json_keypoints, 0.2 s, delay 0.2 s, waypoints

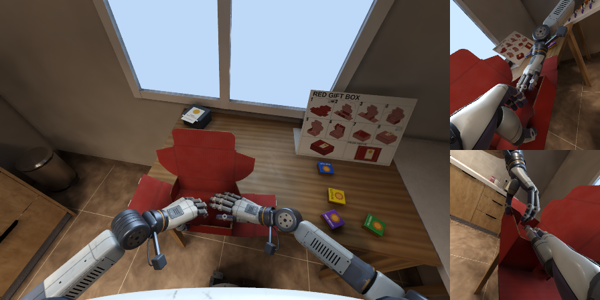R 375 -21 9, 7 43 -90, 43 80 42, 29, tips 56 104 75, 27 143 97, 4 153 101, -18 145 97, -40 122 87. L 345 99 79, 15 -20 -97, -57 79 -24, 51, tips 15 -14 124, 21 -80 125, 4 -80 126, -12 -80 121, -27 -82 109. Base. Head 0 50. Camera 125 0 709, 64 0 -76, 0 -100 0
{"right": {"points": [365.8, -72.4, 116.6, 364.2, -40.5, -1.7, 385.5, -1.1, 18.8], "thumb": [55.6, 103.9, 74.5], "index": [26.8, 143.0, 97.4], "middle": [3.8, 153.3, 101.5], "ring": [-17.6, 144.7, 97.4], "little": [-40.3, 121.6, 86.8]}, "left": {"points": [327.5, 122.5, 195.0, 325.0, 127.0, 70.0, 365.2, 71.2, 87.3], "thumb": [15.1, -14.1, 124.4], "index": [21.2, -79.8, 125.1], "middle": [4.1, -80.2, 125.8], "ring": [-12.1, -80.2, 121.3], "little": [-27.2, -82.1, 109.0]}, "base": [0.0, 0.0, 0.000], "head": [0.000, 0.872]}

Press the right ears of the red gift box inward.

{"right": {"points": [366.9, -72.4, 106.7, 357.1, -40.7, -11.3, 379.5, -0.8, 8.1], "thumb": [58.1, 102.8, 75.5], "index": [26.9, 143.2, 97.3], "middle": [3.9, 153.3, 101.4], "ring": [-18.1, 144.9, 97.2], "little": [-39.3, 120.7, 87.7]}, "left": {"points": [329.5, 122.4, 194.7, 326.3, 127.1, 69.8, 366.2, 71.4, 86.6], "thumb": [14.7, -14.9, 124.4], "index": [21.3, -80.3, 125.6], "middle": [3.9, -79.8, 125.4], "little": [-27.4, -82.3, 109.0]}, "base": [-0.1, 0.0, 0.000]}
